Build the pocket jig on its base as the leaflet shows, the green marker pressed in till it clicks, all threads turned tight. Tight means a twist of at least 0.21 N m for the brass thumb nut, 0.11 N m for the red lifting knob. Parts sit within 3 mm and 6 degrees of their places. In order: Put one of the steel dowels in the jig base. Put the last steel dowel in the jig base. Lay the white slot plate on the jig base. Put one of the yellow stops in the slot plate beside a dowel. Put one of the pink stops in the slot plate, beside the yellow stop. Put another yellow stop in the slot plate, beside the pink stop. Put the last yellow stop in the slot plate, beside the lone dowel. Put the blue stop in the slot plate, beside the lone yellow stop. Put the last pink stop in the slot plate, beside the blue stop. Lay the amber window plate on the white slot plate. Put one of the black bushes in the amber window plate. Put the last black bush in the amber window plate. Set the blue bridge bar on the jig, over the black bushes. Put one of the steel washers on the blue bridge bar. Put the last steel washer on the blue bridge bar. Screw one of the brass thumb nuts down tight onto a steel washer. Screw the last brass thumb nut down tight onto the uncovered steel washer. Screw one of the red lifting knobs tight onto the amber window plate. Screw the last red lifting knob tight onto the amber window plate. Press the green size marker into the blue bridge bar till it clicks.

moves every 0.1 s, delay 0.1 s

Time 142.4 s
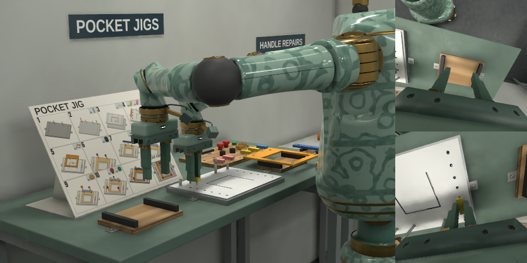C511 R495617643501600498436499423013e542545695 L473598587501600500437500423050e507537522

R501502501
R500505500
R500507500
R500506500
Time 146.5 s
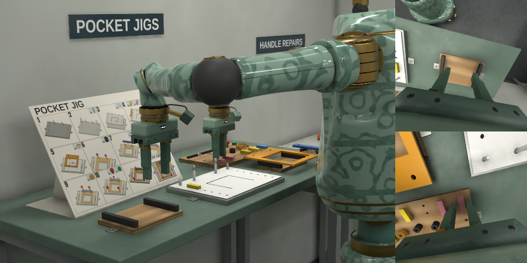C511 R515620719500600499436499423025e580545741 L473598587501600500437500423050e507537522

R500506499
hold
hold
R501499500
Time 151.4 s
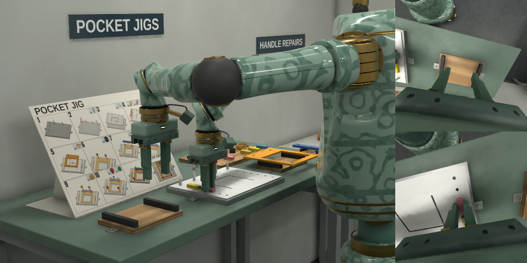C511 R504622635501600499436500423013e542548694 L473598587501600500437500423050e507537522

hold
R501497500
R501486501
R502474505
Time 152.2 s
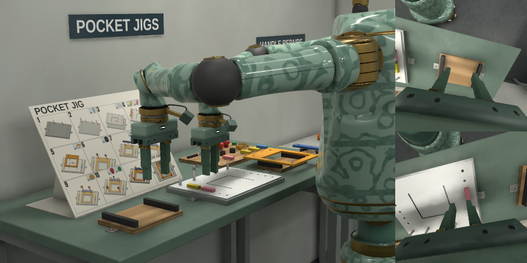C511 R507610643500600499436499423025e543539703 L473598587501600500437500423050e507537522

R516498554
R517499554
R517500555
R517500555
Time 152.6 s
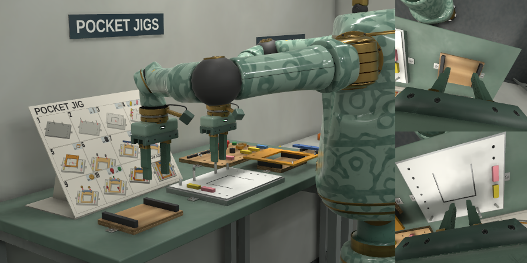C511 R513608665500600499436499423025e555537722 L473598587501600500437500423050e507537522

R517500555
R517500554
R517500554
R516500554
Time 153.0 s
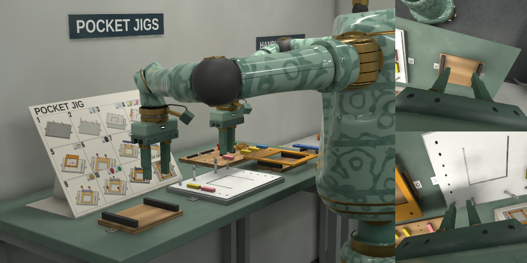C511 R520608688500600499436499423025e572537737 L473598587501600500437500423050e507537522

R516500553500501499500
R517500554
R517500554
R517500553
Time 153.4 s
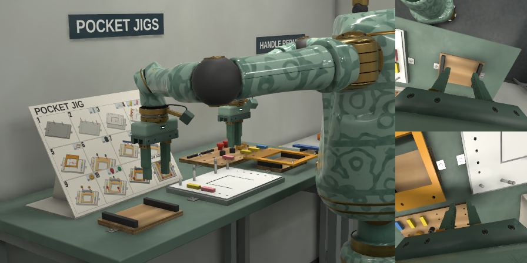C511 R527608712500600498436499423025e589536745 L473598587501600500437500423050e507537522

R517501553
R516502552
R515508549
R513514542
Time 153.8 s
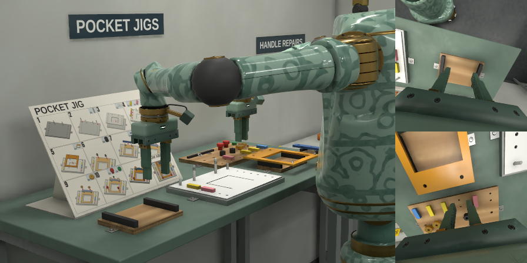C511 R534608735500600499436499423025e603537749 L473598587501600500437500423050e507537522

R509519527
R504520512
R501513504
hold
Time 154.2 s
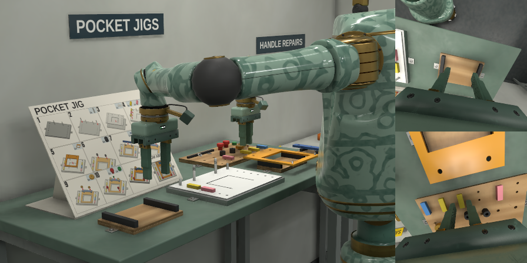C511 R538616747500600499436499423025e607539749 L473598587500600500437500423050e507537522

R501500499
hold
R500501500
R500505500
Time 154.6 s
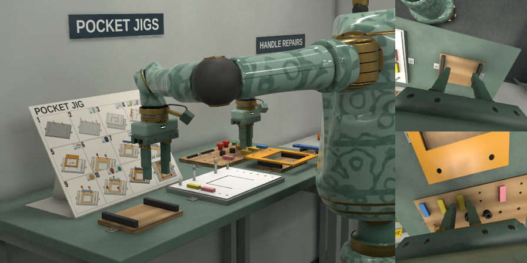C511 R538617747500600499436499423025e607539749 L473598587500600500437500423050e507537522

R500509500
R500511500
R501510499
hold
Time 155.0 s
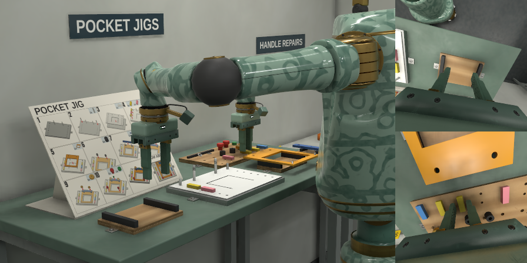C511 R538621748500600499436499423025e606541749 L473598587501600500437500423050e507537522

R500501500
hold
hold
R501499500500500500484
hold
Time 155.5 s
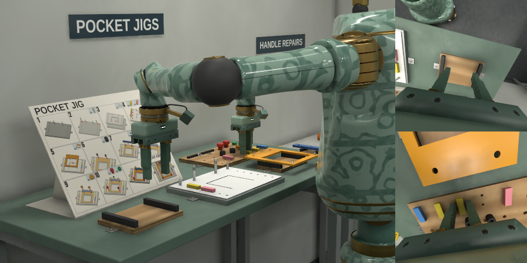C511 R538622747500600499436499423025e605541749 L473598587501600500437500423050e507537522

hold
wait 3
R500497499
R500487497
R499476493
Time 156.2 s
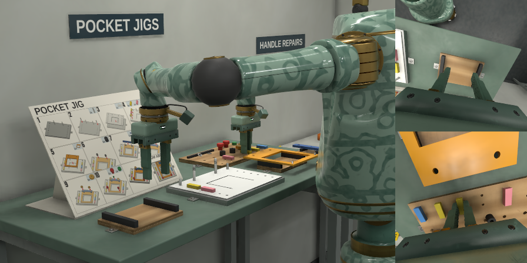C511 R538622747500600499436499423013e605541749 L473598587501600500437500423050e506537522

R496476476
R492482459
R489490449
R488495446
